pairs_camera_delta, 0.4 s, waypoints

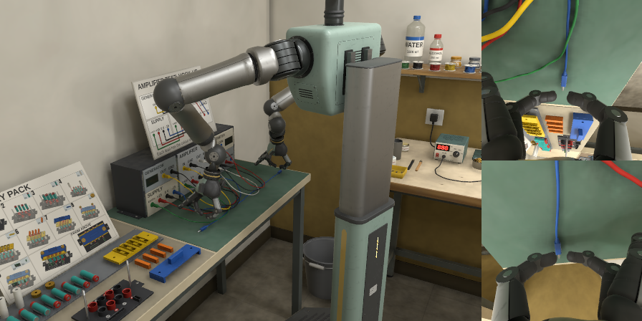R 174 33 2091, 7 81 59, -89 -22 40, 13, tips 0 -16 129, 23 102 130, 0 15 130, -23 102 129. L -132 203 1618, -19 96 21, 80 27 -53, 14, tips 0 17 129, 23 -102 130, 0 -15 130, -23 -100 132. Base. Camera 815, -3 -93 -36

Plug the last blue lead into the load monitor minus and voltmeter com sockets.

R: position x=+0 y=+0 z=+0 rotation rx=+0.0 ry=+0.0 rz=+0.1 grip=-1 thumb thumb_x=+0 thumb_y=+0 thumb_z=+0 index index_x=+0 index_y=+0 index_z=+0 middle middle_x=+0 middle_y=-1 middle_z=+0 ring ring_x=+0 ring_y=+0 ring_z=+0 | L: position x=-2 y=+17 z=+3 rotation rx=+0.0 ry=-0.2 rz=-0.1 grip=-1 thumb thumb_x=+0 thumb_y=-1 thumb_z=+0 index index_x=+0 index_y=+0 index_z=+0 middle middle_x=+0 middle_y=+0 middle_z=+0 ring ring_x=+0 ring_y=-3 ring_z=-3 | base forward=+0 left=+0 turn_left=+0.0
